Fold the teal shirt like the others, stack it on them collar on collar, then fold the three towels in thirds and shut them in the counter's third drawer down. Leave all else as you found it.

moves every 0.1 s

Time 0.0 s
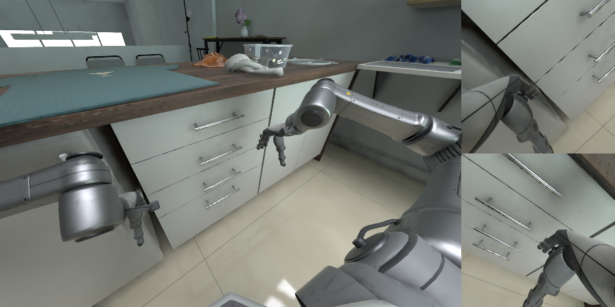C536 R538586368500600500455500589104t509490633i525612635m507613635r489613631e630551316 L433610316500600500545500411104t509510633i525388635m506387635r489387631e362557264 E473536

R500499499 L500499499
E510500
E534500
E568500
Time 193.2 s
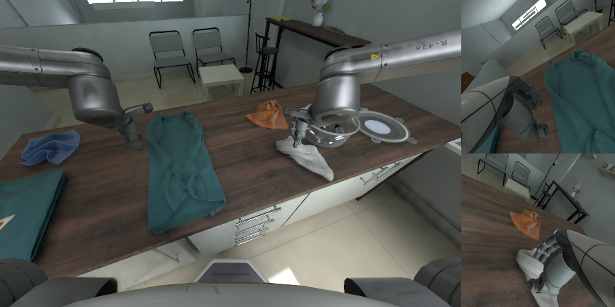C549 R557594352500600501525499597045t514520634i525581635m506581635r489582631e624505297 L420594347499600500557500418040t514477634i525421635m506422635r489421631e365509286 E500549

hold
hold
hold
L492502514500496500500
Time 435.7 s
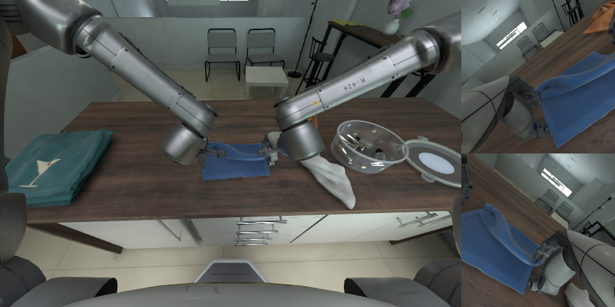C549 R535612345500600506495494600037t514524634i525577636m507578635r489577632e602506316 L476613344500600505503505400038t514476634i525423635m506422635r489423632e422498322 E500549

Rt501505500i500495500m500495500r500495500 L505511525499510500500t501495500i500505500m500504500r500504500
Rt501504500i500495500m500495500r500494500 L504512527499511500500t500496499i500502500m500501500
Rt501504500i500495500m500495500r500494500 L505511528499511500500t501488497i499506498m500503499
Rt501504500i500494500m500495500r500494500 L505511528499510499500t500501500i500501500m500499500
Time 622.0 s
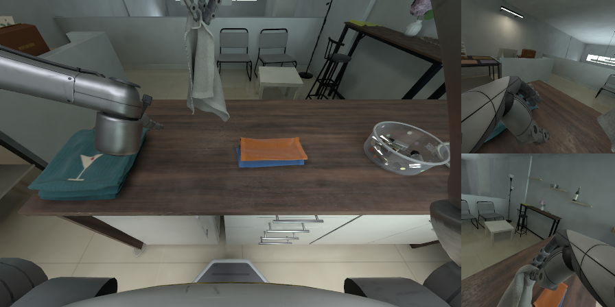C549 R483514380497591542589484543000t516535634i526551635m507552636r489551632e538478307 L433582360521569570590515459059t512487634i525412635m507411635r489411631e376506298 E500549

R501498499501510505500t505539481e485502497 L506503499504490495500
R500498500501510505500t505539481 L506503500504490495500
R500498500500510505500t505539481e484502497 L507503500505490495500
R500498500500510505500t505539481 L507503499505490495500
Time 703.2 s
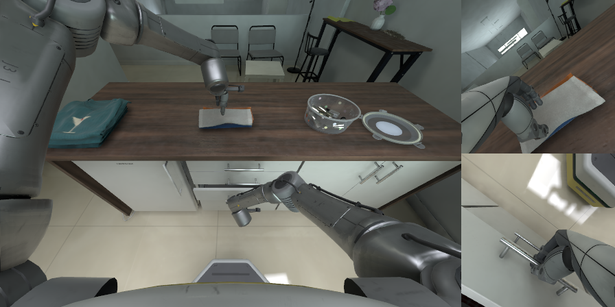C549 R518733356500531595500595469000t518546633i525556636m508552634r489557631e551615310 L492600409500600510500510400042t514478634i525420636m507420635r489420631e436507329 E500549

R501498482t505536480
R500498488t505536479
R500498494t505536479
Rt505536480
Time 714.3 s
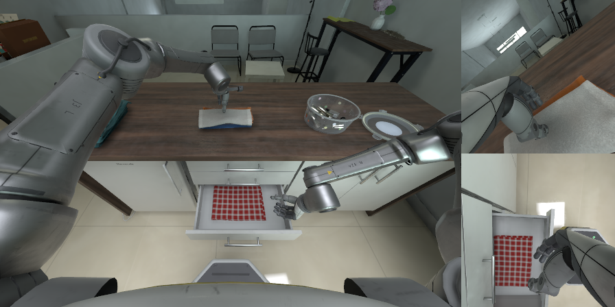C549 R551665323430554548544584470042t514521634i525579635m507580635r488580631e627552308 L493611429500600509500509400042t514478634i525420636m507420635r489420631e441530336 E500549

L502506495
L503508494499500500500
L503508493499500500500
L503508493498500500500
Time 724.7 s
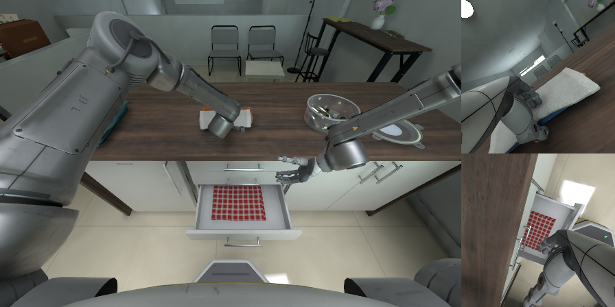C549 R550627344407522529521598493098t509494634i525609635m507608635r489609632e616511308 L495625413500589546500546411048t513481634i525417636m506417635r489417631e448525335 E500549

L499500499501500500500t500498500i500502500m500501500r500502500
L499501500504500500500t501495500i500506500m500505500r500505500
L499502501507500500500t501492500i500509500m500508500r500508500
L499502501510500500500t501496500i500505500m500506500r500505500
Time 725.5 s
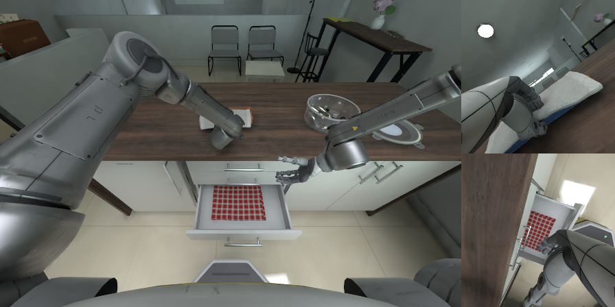C549 R550627344407522529521598493098t509494634i525609635m507608635r489609632e616511308 L495625415500577564500564423030t515473634i525427636m506427635r489426631e450532336 E500549

L499502502510500500500t501490498i499508498m500503499r500505500e517513500
L499501501506500500500t502480494i499513496m500506498r500506500
Lt502480494
Lt500490497i499508498r500504500
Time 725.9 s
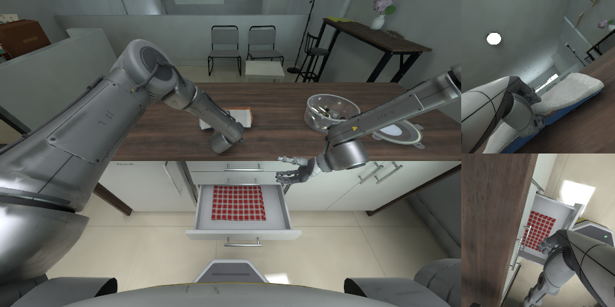C549 R549627344407522529521598493098t509494634i525609635m507608635r489609632e616511308 L494625416500572570500570428011t517460631i525433634m507431634r489432632e454535336 E500549

Lt499499500i499505499m500502500r500504500
Lt498503502i499503500m500501501
Lt499503502i500502500r500504499
L499501499t499503501
Lt499502501i500502500m500501500r500504499
hold
L499500499t500491497i499507498m500504499
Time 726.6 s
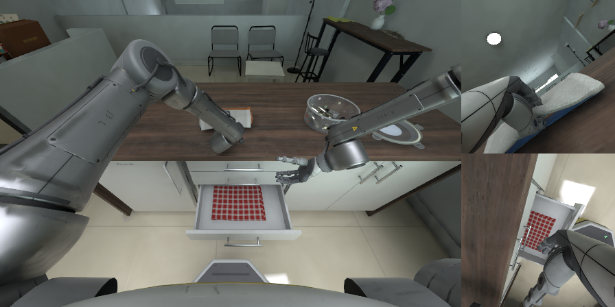C549 R550627344407522529521598493098t509494634i525609635m507608635r489609632e616511308 L495625416500572570500570428016t516465633i525434635m507432635r489435632e454535336 E500549

L499499499t502476491i498515495m500508497r500504500
L499499499t504464483i497522491m499512496
Lt503468484m499511496
Lt503470485i498522491m499511496r500503499
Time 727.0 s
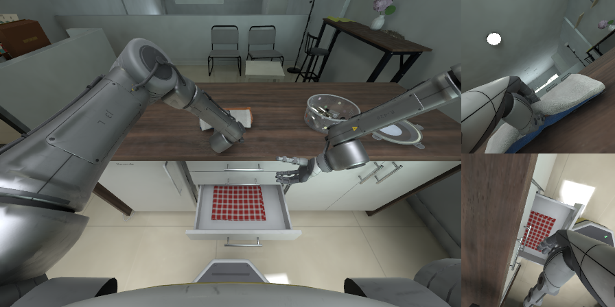C549 R549627344407522529521598493098t509494634i525609635m507608635r489609632e616511308 L495625416500572570500570428006t517457632i523436635m506435634r489436632e454534336 E500549

Lt503470484i499523490m500511495r500504499
Lt503469484i498524490m500512495
Lt503469484m500513495r500505499
L500501498500500500500t504469484i492521491
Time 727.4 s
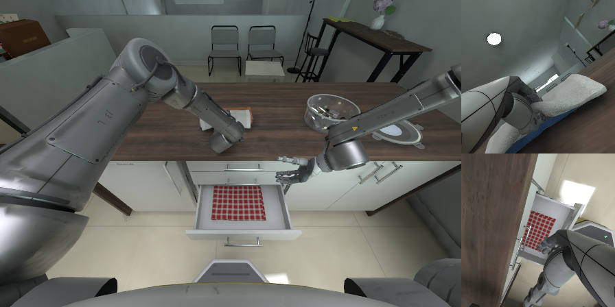C549 R550627344407522529521598493098t509494634i525609635m507608635r489609632e616511308 L495625416500572570500570428004t518456632i525437635m507435634r489438632e454534336 E500549

Lt504469483i496524490m499513495r500505499
L498501499t504468483
Lt504468483i499525489m499512495
Lt504467483m500513495r500504499
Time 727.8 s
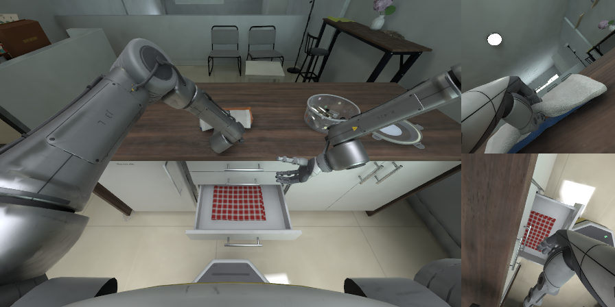C549 R550627344407522529521598493098t509494634i525609635m507608635r489609632e616511308 L494625416500571570500570429003t518457632i525438635m506437635r489440632e454535336 E500549

L500500498t504467483
L499497497t504467483i497525489r500504499
L498495495t504467482m499513494r500505499
L499494494t504466482
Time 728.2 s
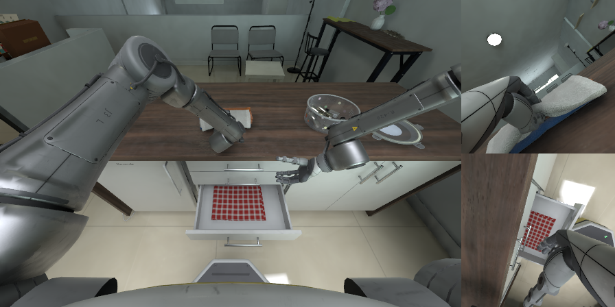C549 R549627344407522529521598493098t509494634i525609635m507608635r489609632e616511308 L494624415500571570499570429003t518457632i524438636m507437635r489441633e454533336 E500549

L499493493t504466482i496526488m499514494
L499496488t504466482e503496499
L499498483t504465482e504497499
L500500480t504465481r500503499
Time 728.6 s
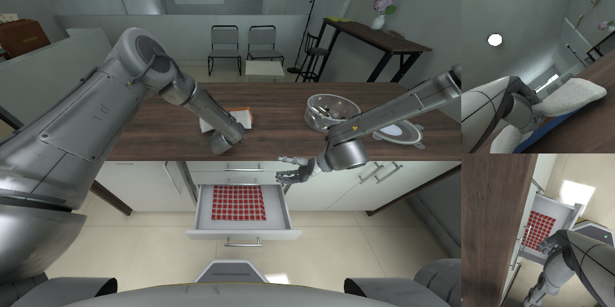C549 R550627344407522529521598493098t509494634i525609635m507608635r489609632e616511308 L495622411500572570500570428002t517457632i526439636m506438636r489442632e454530335 E500549

L499499481t504465481m500514493r500504499
L499500481t504465481
L499500481t504465481
L499500481t504465481
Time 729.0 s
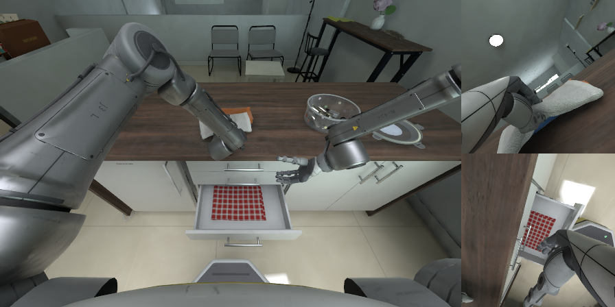C549 R550627344407522529521598493098t509494634i525609635m507608635r489609632e616511308 L495622403500572570500570428002t518457632i526439636m507438636r489444632e455529335 E500549

L499500483t504465481
L499500490t504465481
Lt504465481
Lt504465481
Lt504465481
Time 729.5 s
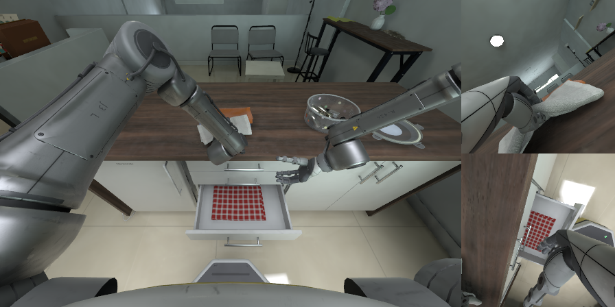C549 R550627344407522529521598493098t509494634i525609635m507608635r489609632e616511308 L494623399500572570500570428002t518457632i526439636m507438636r489444632e455528334 E500549

Lt504465481
Lt504465481
L499499495500502500500t504465481
L499500489499504500500t504465481
L500501486498505500500t504465481e502496499
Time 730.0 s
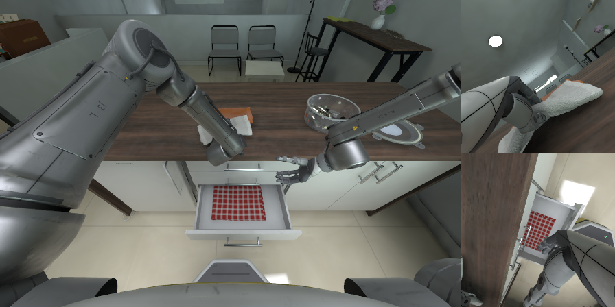C549 R549627344407522529521598493098t509494634i525609635m507608635r489609632e616511308 L495623397502572569498569428002t518457632i526439636m507438636r489444632e455527334 E500549

L499501486498505500500t504465481e511493497
L500501486498505500500t504465481e518492495
L500502486498505500500t504465481e520492494
L499501486499505501500t504465481i494525488e522492493
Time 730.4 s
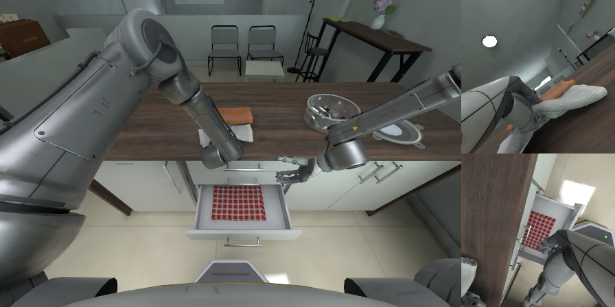C549 R550627344407522529521598493098t509494634i525609635m507608635r489609632e616511308 L495624391507574567493567426002t518457632i526439636m507438636r489444632e461523332 E500549

L498501487499505501500t504465481e525492492
L498501490t504465481e519495494
L499499495499501500500t504465481i495526488
Lt504465481
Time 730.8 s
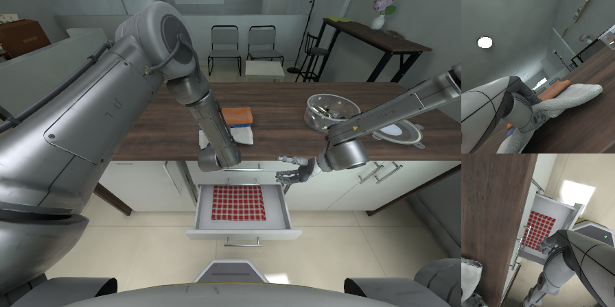C549 R549627344407522529521598493098t509494634i525609635m507608635r489609632e616511308 L495624387510575565489566426002t517457633i525439636m507438636r489445632e468521330 E500549

Lt504464481
Lt505464481m499514494
Lt505464480
Lt505464480i495527487m499515493r500502499
L499499497t505463480
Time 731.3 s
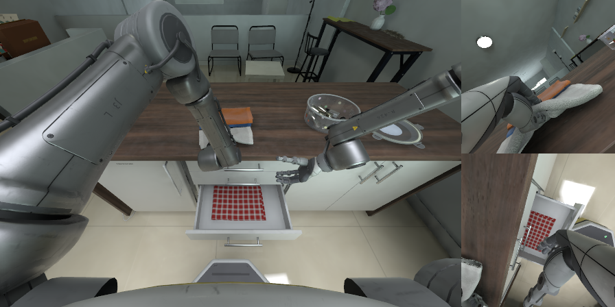C549 R549627344407522529521598493098t509494634i525609635m507608635r489609632e616511308 L495624387510575565488566426002t517457633i525439636m506438636r489445632e468520330 E500549

L499499492498501500500t505463480
L499499487496502500500t505463480
L499499485495503501500t505463480e502492497
L499499484495503501500t505463480e504491496
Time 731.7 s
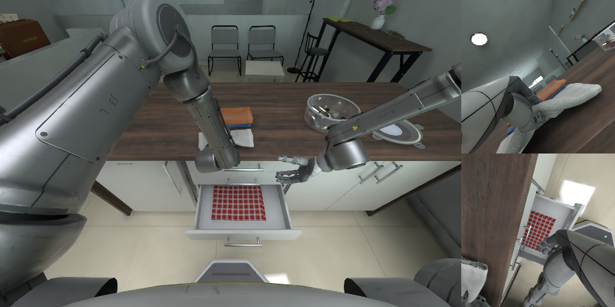C549 R549627344407522529521598493098t509494634i525609635m507608635r489609632e616511308 L495625382511579561486562423002t517457633i526439636m506438636r489445632e468518329 E500549

L499499484496503501500t505463480e503493497
L499499484496503501500t505463480e503493497
L499500485495503501500t505463480e504492496
L499500485495503501500t505463480e504493496
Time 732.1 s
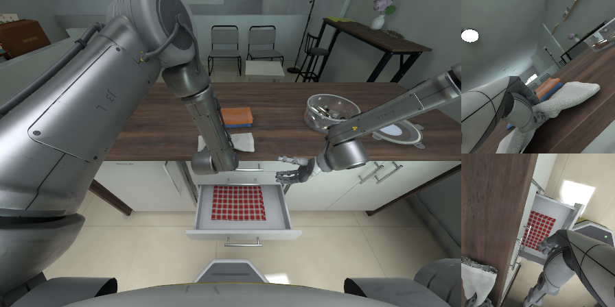C549 R549627344407522529521598493098t509494634i525609635m507608635r489609632e616511308 L495625376512583555481556419002t517457633i526440636m506438636r489445632e470514327 E500549

L499499485495503501500t505463480r500502499e505493495
L499499486496502501500t505463480e507493495
L499499491t505463480
Lt505463480
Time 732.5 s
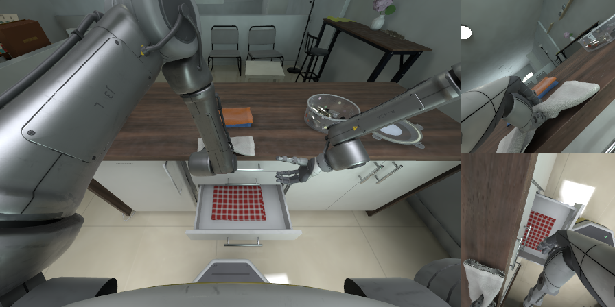C549 R549627344407522529521598493098t509494634i525609635m507608635r489609632e616511308 L495625371513585551479553418002t517457633i526440636m506438636r489445632e472511326 E500549

Lt505463480
Lt505463480
Lt505463480
Lt505463480
L499499495t505463480
L499499489t505463480e494502503
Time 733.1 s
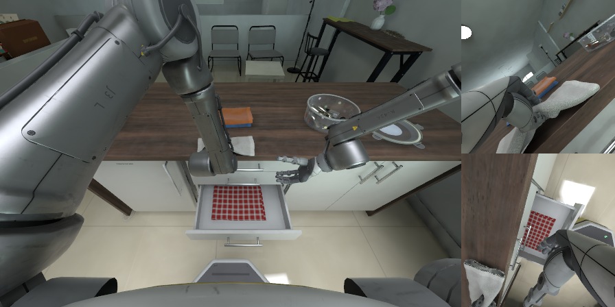C549 R549627344407522529521598493098t509494634i525609635m507608635r489609632e616511308 L495625371513585551479552417002t517457633i526440636m506438636r489445632e472511326 E500549

L500500485t505463480e490503505
L499500484t505463480e490504505
L499499485t505463480e491504504
L499500485t505463480e490505505
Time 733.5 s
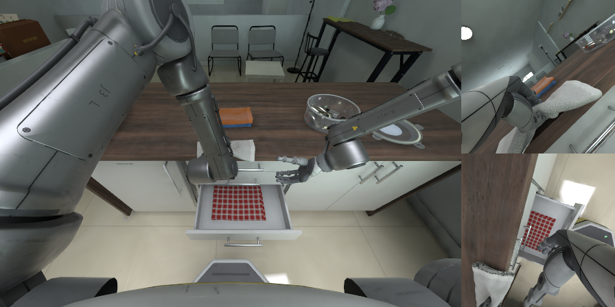C549 R550627344407522529521598493098t509494634i525609635m507608635r489609632e616511308 L495625365512585551479553418002t517457633i526440636m506438636r489445632e468513327 E500549

L499500484t505463480e493506504
L499500485t505463480e493505504
L500500485t505463480e496505503
L499500485t505463480
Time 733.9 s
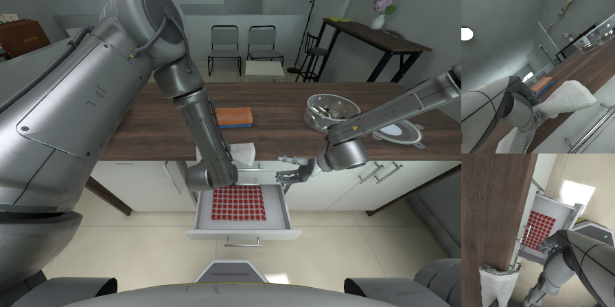C549 R550627344407522529521598493098t509494634i525609635m507608635r489609632e616511308 L495625359512585551479552418002t517457633i526440636m506438636r489445632e466515329 E500549

L499500488t505463480
Lt505463480
Lt505463480
Lt505463480r500502500
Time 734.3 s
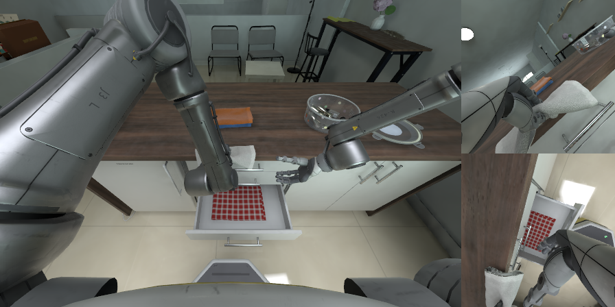C549 R549627344407522529521598493098t509494634i525609635m507608635r489609632e616511308 L495625356512585551479553418002t517457633i526440636m506438636r489445632e467515329 E500549

Lt505463480
Lt505463480
Lt505463480
Lt505463480
Lt505463480
L499499500t505463480
L499499503500501500500t505463480
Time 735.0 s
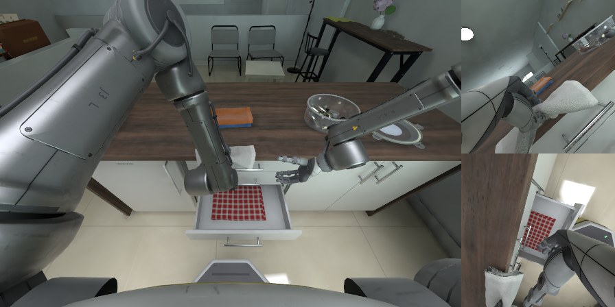C549 R549627344407522529521598493098t509494634i525609635m507608635r489609632e616511308 L495625356513585551479552418002t517457633i526440636m506438636r489446632e467515329 E500549

L499499507t505463480
L499499508500501500500t505463480e503496498
L499499508500501500500t505463480m499515493e514495494
L499498508500501500500t505463480e519494492
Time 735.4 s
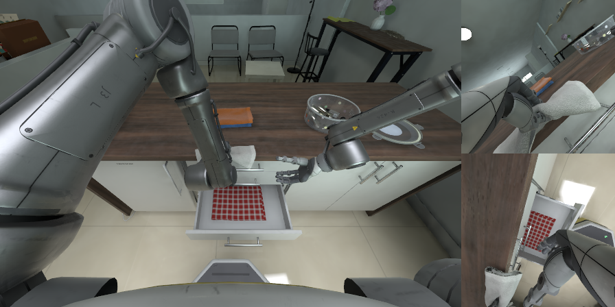C549 R550627344407522529521598493098t509494634i525609635m507608635r489609632e616511308 L495625359513585551478552418002t517457633i526440636m506439636r489446632e469514328 E500549

L500498507500501500500t505463480e521495491
L499499507500501500500t505462480e523497490
L499499507t505462480e520498491
L499499504t505462480e513499494
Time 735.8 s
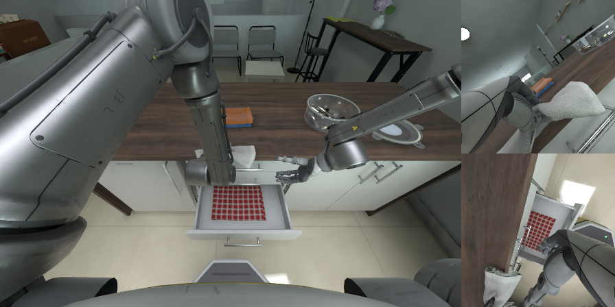C549 R549627344407522529521598493098t509494634i525609635m507608635r489609632e616511308 L495625363514585550476552418002t517457633i526440636m506438636r489446632e477512324 E500549

Lt505462479r500502499
R499499499 Lt505462479i494527487
Lt505462479
Lt505462479
Lt505462479m500516492
L499500500t505462479
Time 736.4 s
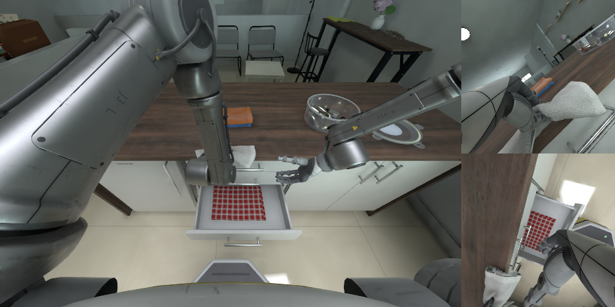C549 R550627344407522529521598493098t509494634i525609635m507608635r489609632e616511308 L495625363514585550477552418002t517457633i526440636m506439636r488446632e479511323 E500549

L498500500t505462479
L498500499t505462479
Lt505462479
Lt505462479
Lt505462479
Lt505462479
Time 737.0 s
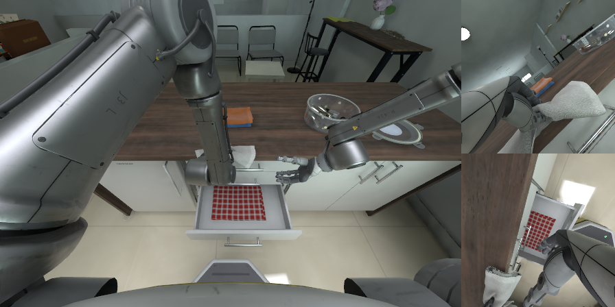C549 R550627344407522529521598493098t509494634i525609635m507608635r489609632e616511308 L495625363514585550477552418002t517457633i526440636m507439637r488447632e479512323 E500549

Rt500499500i500499500 Lt505462479
R494502499500504500500t500502500i500496500m500496500r500496500 L499500497t505462479
R487505499500509500500t501503500i500495500 L499500493t505462479e496503503
R483507498500513500500t500501500r500496500 L500500491500499500500t505462479e492503505
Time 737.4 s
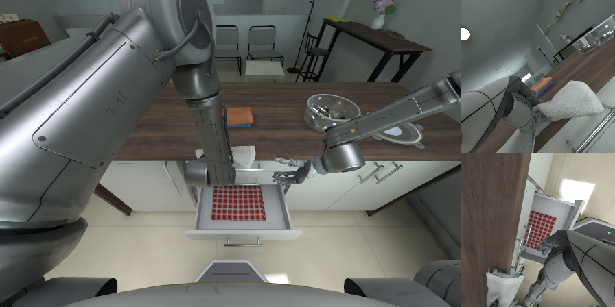C549 R547628344409522535520598492094t509495634i525605636m507605635r489606631e619514307 L495625362514585550476552418002t517457633i526440636m507439636r488447632e478512323 E500549

R482508498500514500500 L500500490t505462479e491503505
R482508497500514500500 L500499490500499500500t505462479e492504504
R482508497500513500500t500498499 L499499490t505462479e490504505
R483507498501513500500t499502501i500497501m500498500 L499500490500499500500t505461479e489505506
